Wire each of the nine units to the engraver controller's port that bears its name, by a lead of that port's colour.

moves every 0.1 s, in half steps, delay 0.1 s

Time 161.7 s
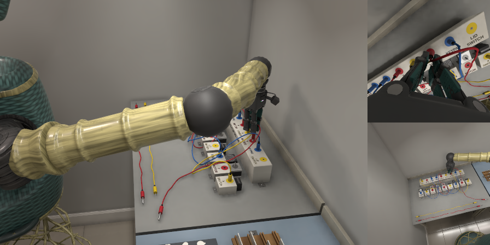C530 R566667529500600500436500423008e515594421

R500500500
hold
R500510500
R500520500
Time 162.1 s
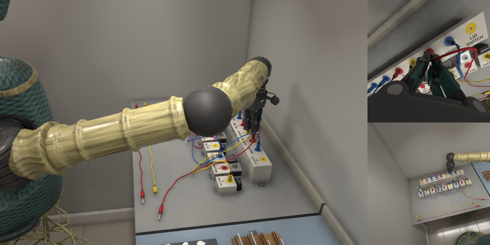C530 R567668529500600500436500423008e515594422

R499528502
R500536500
R501542498e507524499
R501536498499500502495
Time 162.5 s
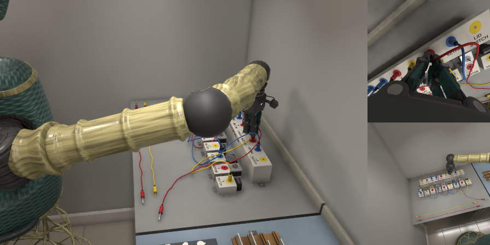C530 R566671529501600500436501423008e516595422

R501536498
hold
hold
R503532499
